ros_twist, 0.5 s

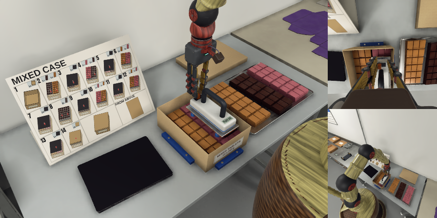R 550 -14 135, -1 0 -100, 0 -100 0, 32. Base. Camera -6 545 778, 58 -43 -69, -60 -80 -1

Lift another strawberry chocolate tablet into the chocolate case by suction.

twist: {linear: {x: -0.011, y: 0.002, z: 0.007}, angular: {x: 0.00, y: 0.00, z: 0.00}}
gripper: {position: 0.032}
cmd_vel: {linear: {x: 0.000, y: 0.000}, angular: {z: 0.000}}
